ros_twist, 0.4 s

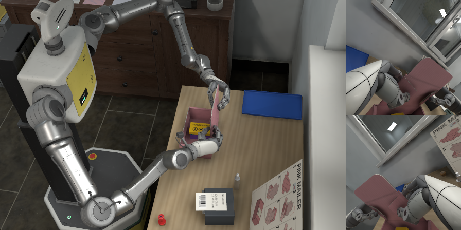R 640 -15 895, 1 95 -30, 100 -1 0, 8, tips 16 33 133, 27 57 134, 7 58 135, -12 58 130. L 642 120 895, -1 -95 -31, -100 1 0, 9, tips 16 -33 133, 24 -58 135, 7 -59 135, -11 -59 132. Base. Camera 777 -1094 2259, -17 63 -76, 98 19 -6

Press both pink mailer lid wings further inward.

right_twist: {linear: {x: -0.013, y: -0.055, z: 0.001}, angular: {x: 0.00, y: 0.00, z: 0.00}}
right_gripper: {position: 0.036}
right_thumb: {thumb_x: -0.006, thumb_y: -0.039, thumb_z: 0.005}
right_index: {index_x: -0.004, index_y: 0.052, index_z: 0.004}
right_middle: {middle_x: 0.001, middle_y: 0.043, middle_z: 0.001}
right_ring: {ring_x: 0.000, ring_y: 0.035, ring_z: 0.001}
left_twist: {linear: {x: -0.013, y: 0.052, z: 0.002}, angular: {x: 0.00, y: 0.00, z: 0.00}}
left_gripper: {position: 0.038}
left_thumb: {thumb_x: -0.007, thumb_y: 0.039, thumb_z: 0.002}
left_index: {index_x: 0.003, index_y: -0.054, index_z: 0.003}
left_middle: {middle_x: -0.003, middle_y: -0.050, middle_z: 0.001}
left_ring: {ring_x: 0.000, ring_y: -0.050, ring_z: -0.001}
cmd_vel: {linear: {x: 0.000, y: 0.000}, angular: {z: 0.000}}
